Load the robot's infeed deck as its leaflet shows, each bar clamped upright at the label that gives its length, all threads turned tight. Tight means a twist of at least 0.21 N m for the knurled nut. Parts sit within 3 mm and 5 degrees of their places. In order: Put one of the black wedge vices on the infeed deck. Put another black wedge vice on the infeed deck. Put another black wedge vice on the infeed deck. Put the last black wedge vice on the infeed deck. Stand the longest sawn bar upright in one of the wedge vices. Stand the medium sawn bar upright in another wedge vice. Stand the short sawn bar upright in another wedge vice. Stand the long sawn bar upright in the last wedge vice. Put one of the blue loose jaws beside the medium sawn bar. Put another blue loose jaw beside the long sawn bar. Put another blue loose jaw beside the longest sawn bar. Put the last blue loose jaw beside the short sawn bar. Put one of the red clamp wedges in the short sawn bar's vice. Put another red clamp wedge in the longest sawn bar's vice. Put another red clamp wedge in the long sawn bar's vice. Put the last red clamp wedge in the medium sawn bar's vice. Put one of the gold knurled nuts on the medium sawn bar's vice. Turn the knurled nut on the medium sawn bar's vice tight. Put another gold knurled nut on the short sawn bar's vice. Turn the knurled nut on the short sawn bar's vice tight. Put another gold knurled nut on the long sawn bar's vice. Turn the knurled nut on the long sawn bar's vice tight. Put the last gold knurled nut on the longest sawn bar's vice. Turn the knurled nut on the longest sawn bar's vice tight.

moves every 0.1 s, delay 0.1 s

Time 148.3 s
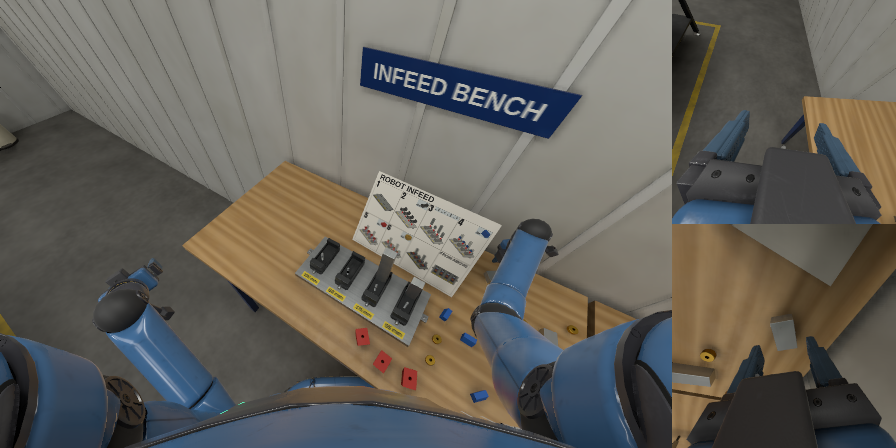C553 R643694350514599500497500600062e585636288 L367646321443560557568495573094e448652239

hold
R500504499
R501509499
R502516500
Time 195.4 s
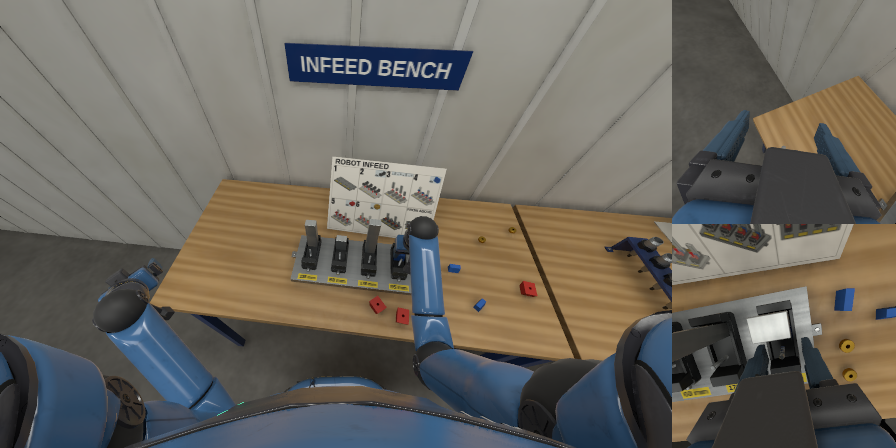C553 R559688361503597523599500489049e553649271 L367646321443560557568495573094e448652239

R539497473497490502500
R546502469497486504500
R550504467498483505500
R551506467500482505500
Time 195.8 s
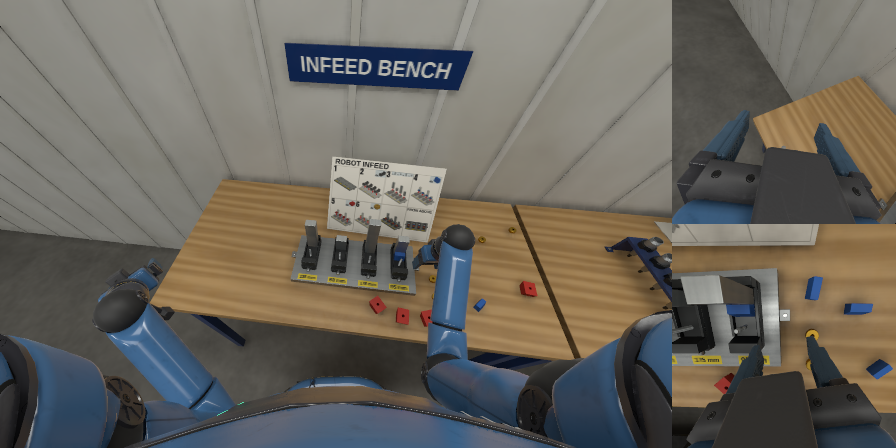C553 R576686349494598519600504507063e556650265 L367646321443560557568495573094e448652239

R550506469503481504500
R550506469506480504500
R550505469508481504500
R551504469510482502500
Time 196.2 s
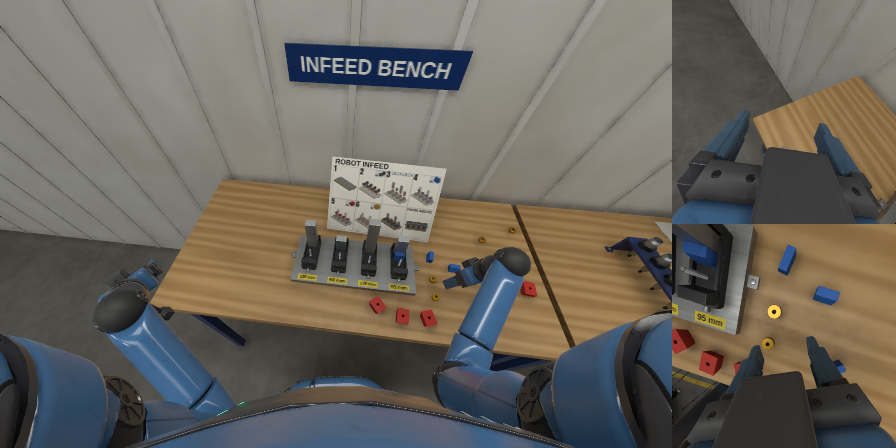C553 R599689335481596522593510536063e562651261 L367646321444560557568495573094e448652239

R551503469511483501500
R547504472510486500500
R541505476509489498500
R528508484506493498500
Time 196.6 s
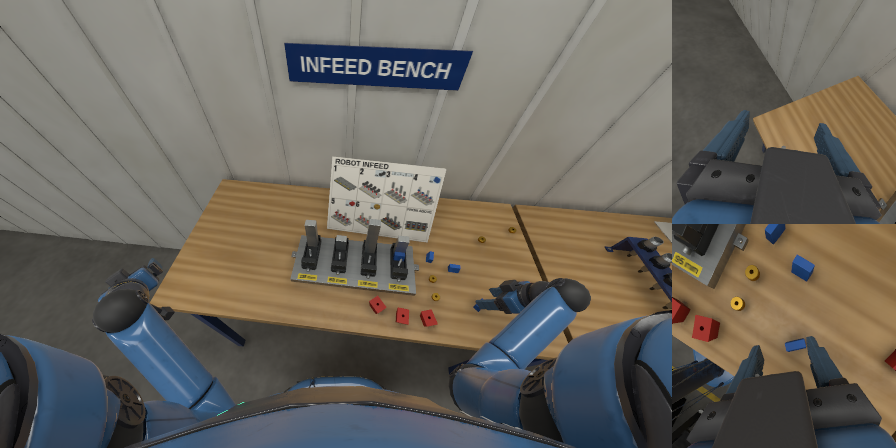C553 R620691322473591531582504558063e569650260 L367646321443560557568495573094e448652239

R516510492503497499500
R507508498
R501505501
R499503502
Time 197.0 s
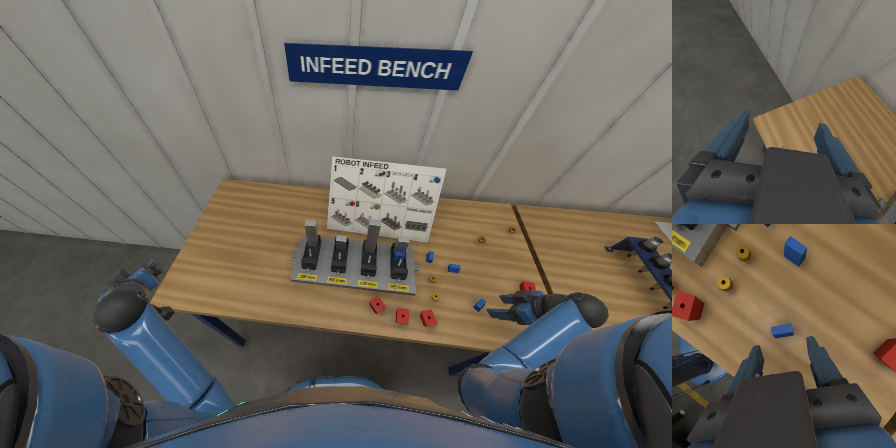C553 R626694319472590534579501562063e573649259 L367646321443560557568495573094e448652239

hold
hold
hold
R498504501
R497509502
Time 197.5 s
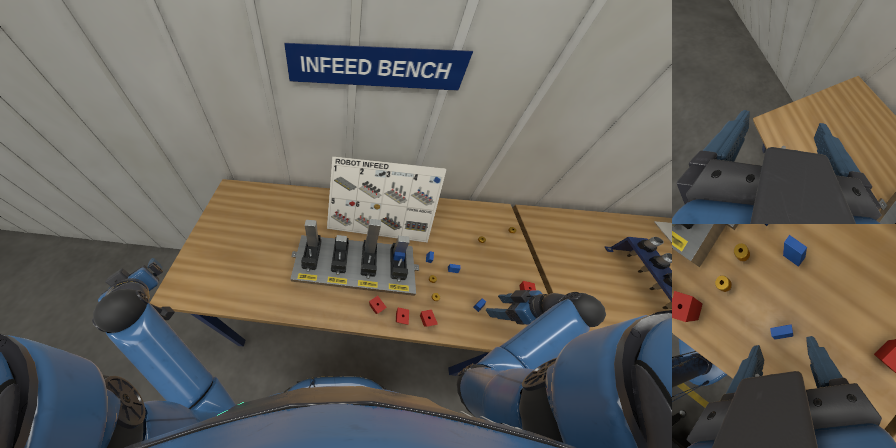C553 R626695320473590534579500562063e573649259 L367646321443560557568495573094e448652239

R494515504
R493519507
R493520507
R495517506
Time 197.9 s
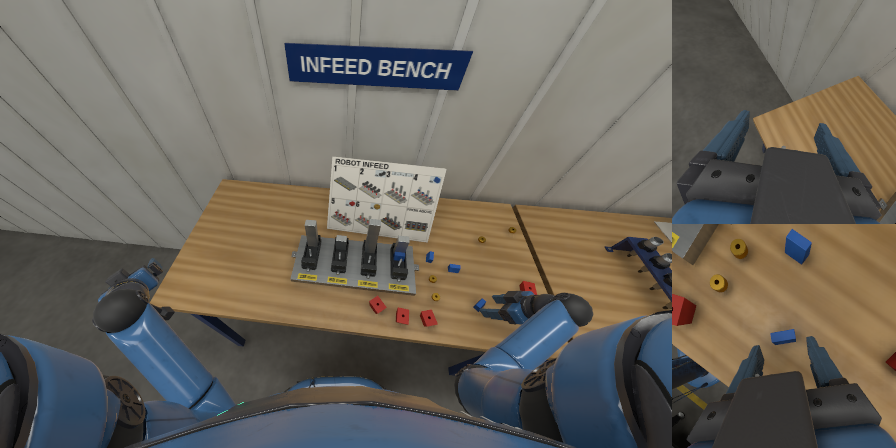C553 R624701322473590534579501562063e572649259 L367646321443560557568495573094e448652239

R497511504
R498506502
hold
hold
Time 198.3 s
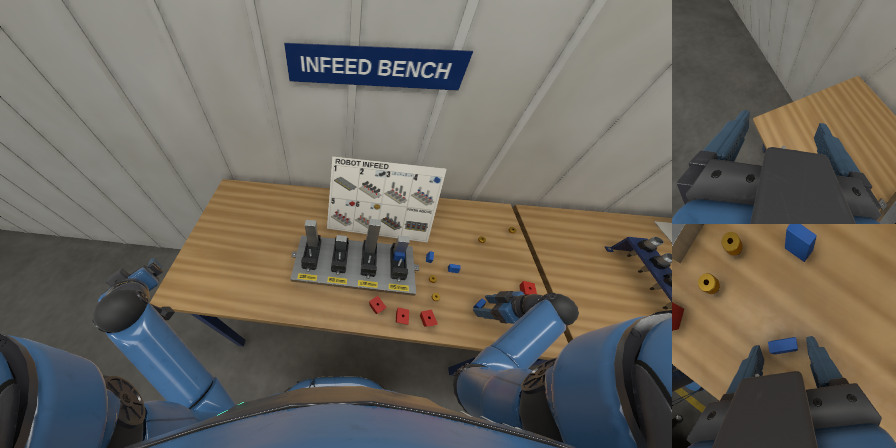C553 R622707324473590534579501562063e571649260 L367646321443560557568495573094e448652239

R500499500500500499460
R500500500500500499460
R500500500500500500460
hold
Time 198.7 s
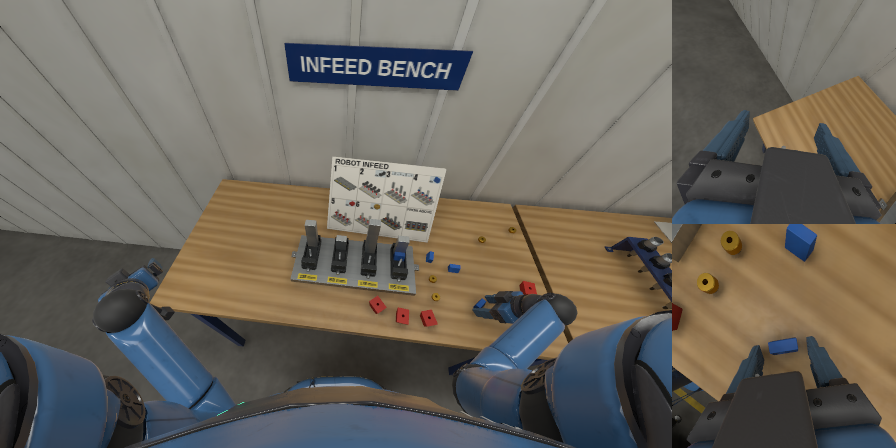C553 R622707324474590534579500562063e571649260 L367646321443560557568495573094e448652239

hold
R500500499500500500460
R500500499500500500462
hold
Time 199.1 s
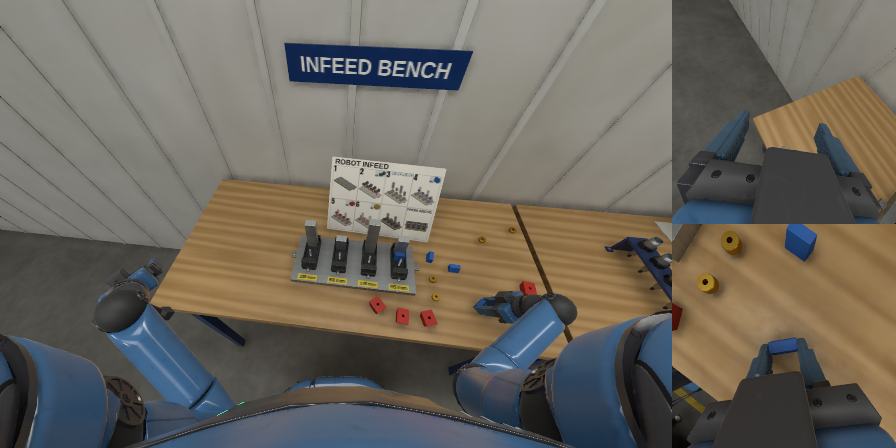C553 R622707324473590534579500562038e571649260 L367646321443560557568495573094e448652239

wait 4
R500498500
R500495500
R500489501
R499484501
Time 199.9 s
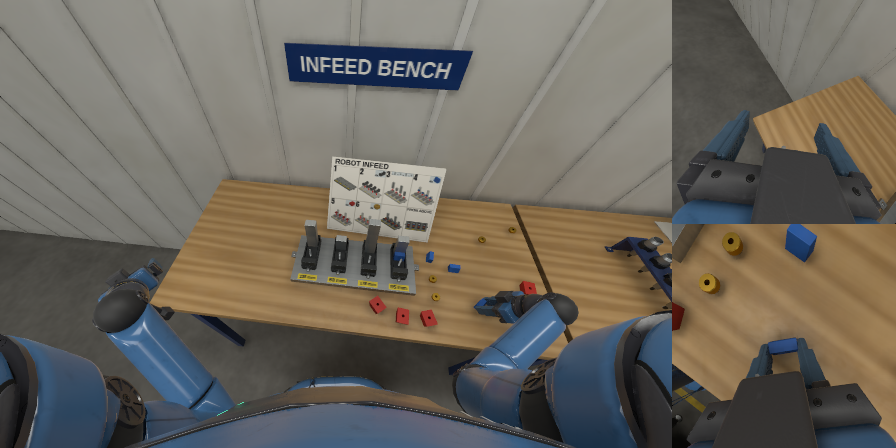C553 R622705323473590534579500562038e571649259 L367646321443560557568495573094e448652239

R496480500
R492479501
R484481503498501501500
R476483505496502501500
